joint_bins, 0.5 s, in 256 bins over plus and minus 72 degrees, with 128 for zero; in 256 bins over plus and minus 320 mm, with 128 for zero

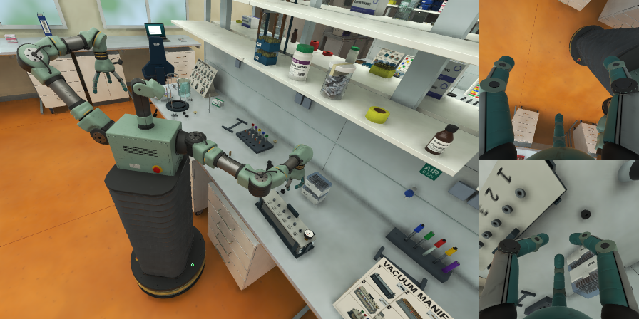R joints 94 126 -85 88 -131 116 139, 61 -732 1065, 5 -3 -100, 81 -58 6, 39, tips 0 -27 146, 24 14 147, -23 14 147. L joints 0 140 26 105 -73 115 -99, 320 320 1366, 0 0 -100, 0 -100 0, 142, tips 0 82 147, 71 -41 147, -71 -41 147. Torso joints 447. Base. Camera -778 -432 1903, 77 0 -64, 9 -99 11

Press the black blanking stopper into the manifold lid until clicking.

132 104 119 136 131 118 131 34 128 131 127 124 126 127 132 126 127 128 128 128 128 128 128 128 255 128 128 128 128 128 128 128 128 128 128 128 128 128
